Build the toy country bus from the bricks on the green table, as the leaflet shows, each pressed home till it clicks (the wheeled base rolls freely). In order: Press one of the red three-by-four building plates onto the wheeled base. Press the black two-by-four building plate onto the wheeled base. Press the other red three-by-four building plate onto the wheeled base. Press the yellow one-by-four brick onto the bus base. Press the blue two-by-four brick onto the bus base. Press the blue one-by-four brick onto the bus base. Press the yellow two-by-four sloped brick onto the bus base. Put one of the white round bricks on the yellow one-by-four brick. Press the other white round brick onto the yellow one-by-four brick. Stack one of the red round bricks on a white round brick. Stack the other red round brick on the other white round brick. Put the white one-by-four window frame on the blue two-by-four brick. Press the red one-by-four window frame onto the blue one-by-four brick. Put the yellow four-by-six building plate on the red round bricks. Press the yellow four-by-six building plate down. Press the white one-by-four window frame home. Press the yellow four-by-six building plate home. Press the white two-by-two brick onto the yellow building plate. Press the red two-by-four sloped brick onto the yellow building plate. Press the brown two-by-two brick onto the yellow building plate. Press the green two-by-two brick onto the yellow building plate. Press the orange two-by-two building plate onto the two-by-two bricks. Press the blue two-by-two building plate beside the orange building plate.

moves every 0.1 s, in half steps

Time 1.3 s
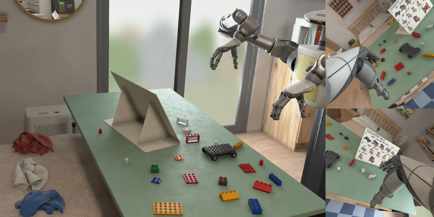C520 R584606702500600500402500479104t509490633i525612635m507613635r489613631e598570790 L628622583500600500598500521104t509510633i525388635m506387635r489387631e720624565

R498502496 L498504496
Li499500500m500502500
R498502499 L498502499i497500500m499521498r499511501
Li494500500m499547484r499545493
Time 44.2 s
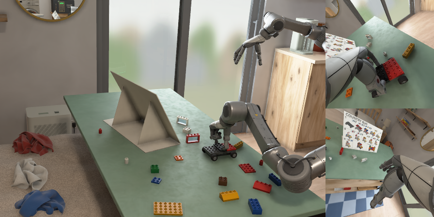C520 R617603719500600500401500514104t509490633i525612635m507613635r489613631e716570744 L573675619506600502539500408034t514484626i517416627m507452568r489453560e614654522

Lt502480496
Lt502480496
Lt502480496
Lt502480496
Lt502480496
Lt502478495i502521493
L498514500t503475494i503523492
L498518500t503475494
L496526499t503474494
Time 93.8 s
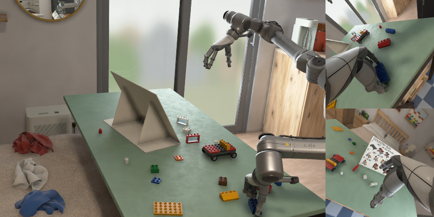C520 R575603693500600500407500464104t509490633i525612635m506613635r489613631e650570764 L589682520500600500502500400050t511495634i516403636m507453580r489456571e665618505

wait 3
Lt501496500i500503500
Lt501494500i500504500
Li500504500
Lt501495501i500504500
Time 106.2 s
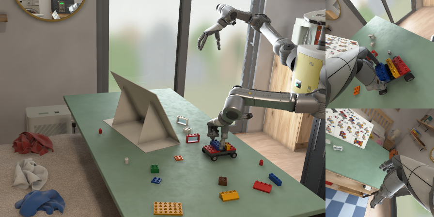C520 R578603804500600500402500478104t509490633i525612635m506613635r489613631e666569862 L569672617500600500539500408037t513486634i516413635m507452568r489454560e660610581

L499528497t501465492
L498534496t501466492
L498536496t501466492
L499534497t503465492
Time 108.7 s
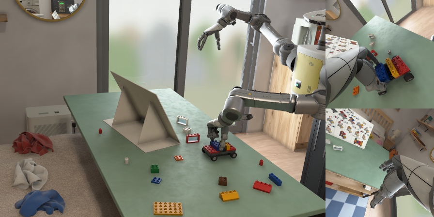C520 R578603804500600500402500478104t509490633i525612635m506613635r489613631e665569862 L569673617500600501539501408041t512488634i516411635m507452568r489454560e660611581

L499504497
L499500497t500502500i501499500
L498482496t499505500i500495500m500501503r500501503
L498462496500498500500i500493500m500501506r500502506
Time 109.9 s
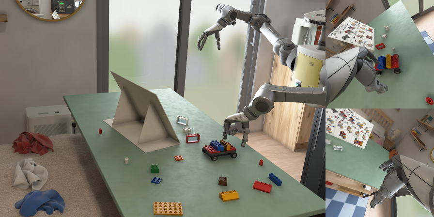C520 R578603804500600500402500478104t509490633i525612635m507613635r489613631e666569862 L584661604499600500574500433049t511494634i516405635m507453580r489457571e685597569

L550506456501464498500m500500501
L548506455501462498500
L548508455500462500500
L548510455500464500500
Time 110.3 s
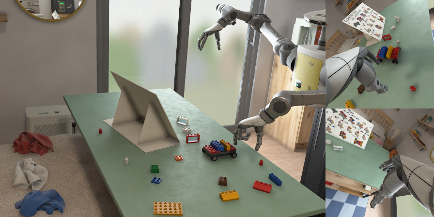C520 R578603804500600500402500478104t509490633i525612635m506613635r489613631e665569862 L595661595500600500590500456049t511494634i516405635m507453580r489457571e700592566

L548510455500464500500
L547510457500464500500
L547510457500464500500
L548512455501462498500
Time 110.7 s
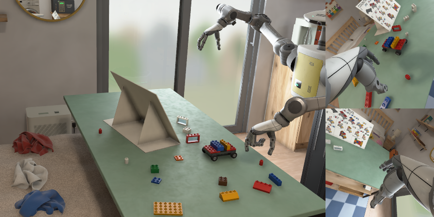C520 R578603804500600500402500478104t509490633i525612635m506613635r489613631e665569862 L607663585499600500599501485049t511494634i516405635m507453580r489457571e712587565

L548512455501462498500
L548512455500464500500
L547512457500464500500
L547512457500464500500
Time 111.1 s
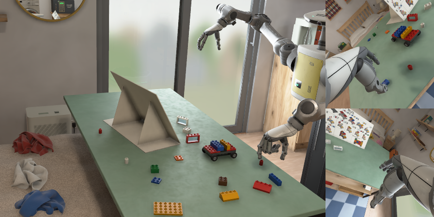C520 R578603804500600500402500478104t509490633i525612635m506613635r489613631e665569862 L618664577500600500599500512049t511494634i516405635m507453580r489457571e722583566

L546512459500464500500
L541512462501468498500
L530510470501476498500
L520508478500482500500
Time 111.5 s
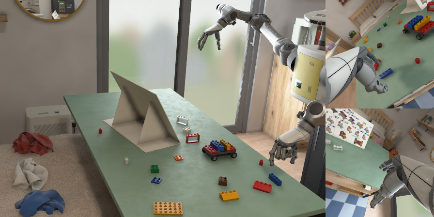C520 R578603804500600500402500478104t509490633i525612635m507613635r489613631e665569862 L625666570500600500595500531049t511494634i516405635m507453580r489457571e728579568

L511506488500490500500
hold
hold
L498504496
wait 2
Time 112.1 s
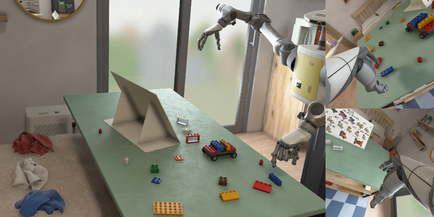C520 R578603804500600500402500478104t509490633i525612635m506613635r489613631e665569862 L627666569500600500594500535049t511494634i516405635m507453580r489457571e729579568

L484508491t500498500i500502500
L470516487500504500500t501495500i500506500
L466534486t501491500i500509500
L471550485500504500500t502490500i500510500
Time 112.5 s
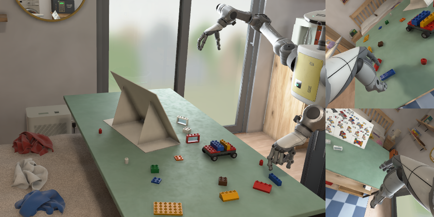C520 R578603804500600500402500478104t509490633i525612635m506613635r489613631e665569862 L621671567500600500594500533038t512487634i516413635m507453580r489457571e725583566

L482556490500504500500t502489500i500510500
L492552494500504500500t501491500i500511500
L497542498t501493500i500510500
L499530497t501494500i500504500e496504499
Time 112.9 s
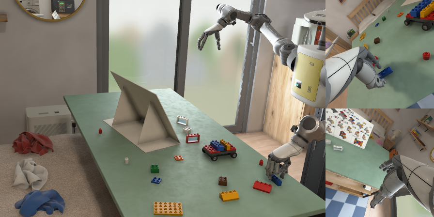C520 R578603803500600500402500478104t509490633i525612635m506613635r489613631e665569862 L620680566500600500595500531021t514476634i516425635m507453580r489457571e722590565

L499518497t499503500
Lt500494499i501509498m500500498r500500499
Lt500501500i500501500m499500500r500500501
Lt500497501i499500501r500500501
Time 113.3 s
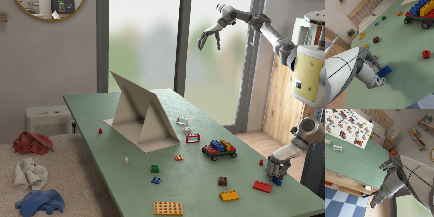C520 R578603804500600500402500478104t509490633i525612635m507613635r489613631e665569862 L620681566500600500595500531017t515474633i517429635m507453580r489457571e721590565

Lt500498500i499500500m500500501
Lt501486497i502514496m500500497r500499497
Lt500499500i500499500m501500500r500499500
Lt500497500i500501500m500500501r500500499
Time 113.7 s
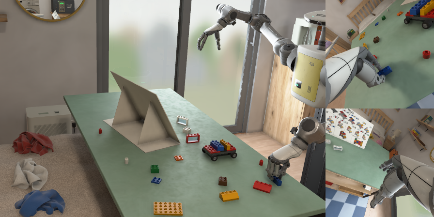C520 R578603804500600500402500478104t509490633i525612635m507613635r489613631e665569862 L620681566500600500595500531009t516468633i517432634m507453579r489456570e721590565

Lt499505502i499492502r500501501
Lt499502501i499498501
Lt500498501i499502501r500500501
Lt501494500i500504500
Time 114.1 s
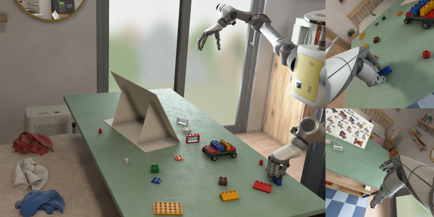C520 R578603804500600500402500478104t509490633i525612635m506613635r489613631e665569862 L620681566500600500595500531012t515470635i516430636m507453580r489457571e721590565

Lt501494500i501506500
Lt501494500i501506500
Lt501495500i501505500
Lt501494498i501506498
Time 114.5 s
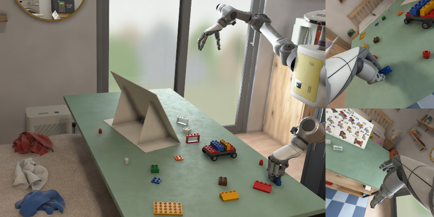C520 R578603804500600500402500478104t509490633i525612635m506613635r489613631e665569862 L620681566500600500595500531003t516464635i517435636m507453580r489457571e721590565

Lt502482493i503518492m500500497r500500497
Lt503471487i505529486
Lt504468485i506531484m500500496r500500497
Lt504468486m500500497r500500497
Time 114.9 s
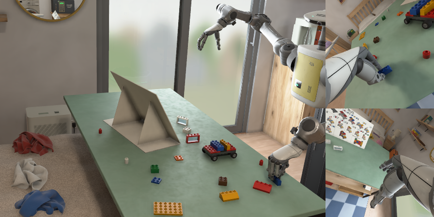C520 R578603804500600500402500478104t509490633i525612635m507613635r489613631e665569862 L620681566500600500595500531001t517462634i517437635m507453576r489456568e721590565

L498500499t504469486i506531485m500500497r500500497
L497498498t503469486m500500497r500500497
L497494498t503468486m500500497r500499497
L499490497t503469486m500500497r500499497
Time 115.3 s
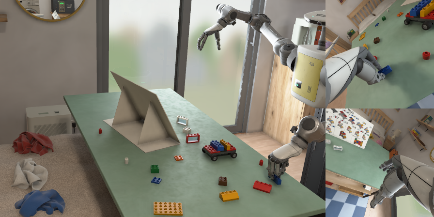C520 R578603804500600500402500478104t509490633i525612635m507613635r489613631e665569862 L620680566500600500595500531001t517462634i517437635m507452573r489456564e721590565

L499484497t503469486m500500497r500499497
L498478499t503469486m500500497
L497480498t503469486m500500497r500499498
L498484496t503469486m500499498
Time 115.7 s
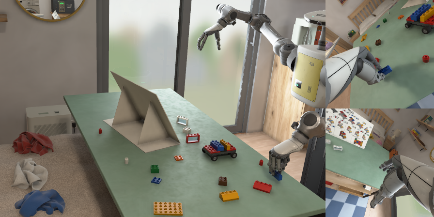C520 R578603804500600500402500478104t509490633i525612635m506613635r489613631e665569862 L620675566500600500595500531001t517462634i517437635m507452569r489455561e722587565

L498492496t503469486m500499498r500498499
Lt503469486
Lt503469486
Lt503469486
L498500499t503469486
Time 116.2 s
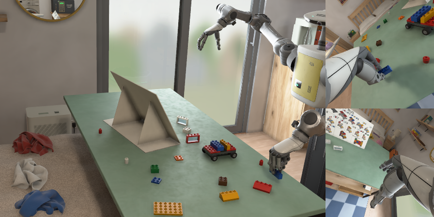C520 R578603804500600500402500478104t509490633i525612635m506613635r489613631e665569862 L620674566500600500595500531002t517462634i517437635m507451567r489453560e723586566

L498482499t503469486
L497462501t503469486
L487444515t503469486
L476438535500498500500t503469486
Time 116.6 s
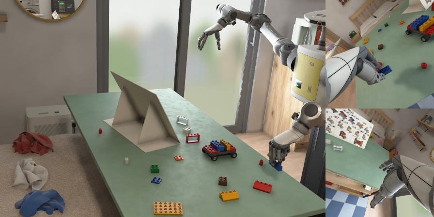C520 R578603804500600500402500478104t509490633i525612635m507613635r489613631e665569862 L619666568500600500595501531002t517462634i517437635m507451567r489453560e724583566

L463446557500496500500t503469486
L453464572t503469486
L446480582500498500500t503469486
L445490583500498500500t503469486
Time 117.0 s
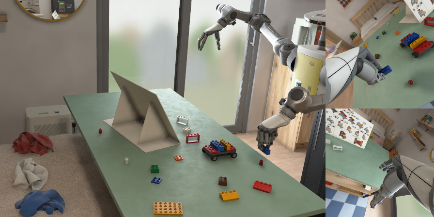C520 R578603804500600500402500478104t509490633i525612635m507613635r489613631e665569862 L609657585499600499594501534002t517462634i517437635m507451567r489453560e717586565

L446496585500496500500t503469486e427534496
L445500586t503469485e417536501
L445504586499498502500t503469485e414542504
L447510587499498502500t503469486e406544513
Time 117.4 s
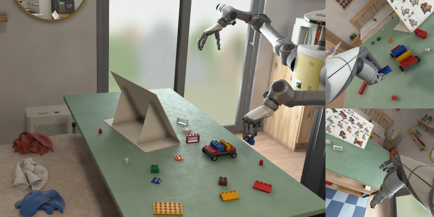C520 R578603804500600500402500478104t509490633i525612635m507613635r489613631e665569862 L598656604499600499593502536001t517462634i517437635m507451567r489453560e700594565

L446516585500498500500t503469486
L449522581500498500500t503469486
L457534570500498500500t503469486
L465544554501498503500t502469486
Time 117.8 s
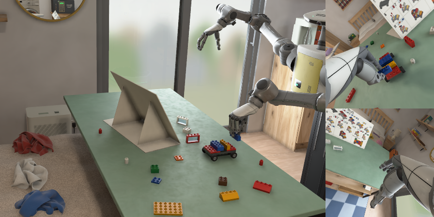C520 R578603804500600500402500478104t509490633i525612635m507613635r489613631e665569862 L588662620499600499593502538002t517462634i517437635m507451567r489453560e681604570

L480546530t502469486
L493542510t502469486
L498526499500500500500t502469486
Lt502469486
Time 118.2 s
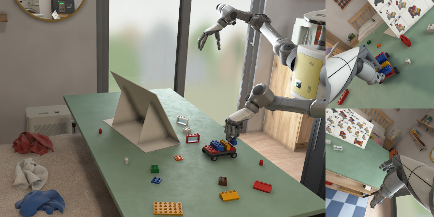C520 R578603803500600500402500478104t509490633i525612635m507613635r489613631e665569862 L586668623498600499592503538002t517462634i517437635m507451567r489453560e677611572

Lt502469486
Lt502469486
Lt502469486
Lt502469486
Lt502469486
Lt502469486
Lt502469486
Lt502469486
Lt502469486
Lt502469486
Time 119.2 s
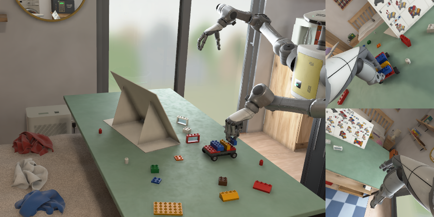C520 R578603804500600500402500478104t509490633i525612635m507613635r489613631e665569862 L586668623498600499592503538002t517462634i517437635m507451567r489453560e677611572

Lt502469486i506532484
Lt502469486
L499506497t502469486
L498512496497498501500t502469486
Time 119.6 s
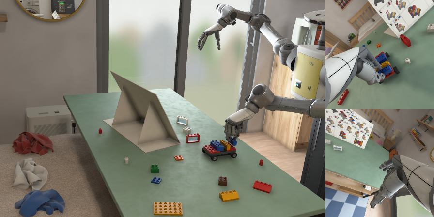C520 R578603804500600500402500478104t509490633i525612635m506613635r489613631e665569862 L586668623498600498592503538001t517462634i518437635m507451567r489453560e677611572

L498518496t502469486
L498516499497500501500t502469486
L498512499t502469486
L498508499t502469486e494496501
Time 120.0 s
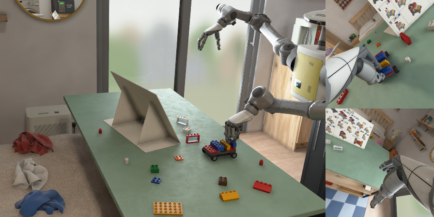C520 R578603804500600500402500478104t509490633i525612635m507613635r489613631e665569862 L586671623497600497592504538001t517462634i518437635m507451567r489453560e676613572

L498506496t502469486
L498506496t502469486
L499504494t502469486
L499504497t502469486
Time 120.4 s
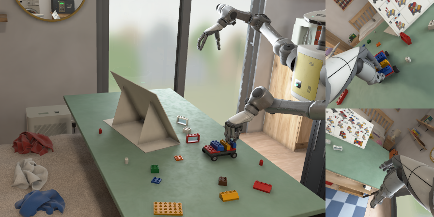C520 R578603804500600500402500478104t509490633i525612635m506613635r489613631e665569862 L586671623497600497592504538001t517462634i518437635m507451567r489453560e676612572

L498506499t502469486
L497506501t502469486
Lt502469486
Lt502469486
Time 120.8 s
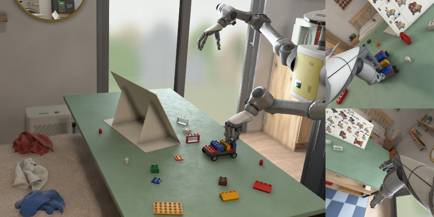C520 R578603803500600500402500478104t509490633i525612635m507613635r489613631e665569862 L586671623497600496592504539001t517462634i518437635m507451567r489453560e676613572

L498506499t502469486
Lt502469486
Lt502469486
Lt502469486
Lt503469486
Lt503469486
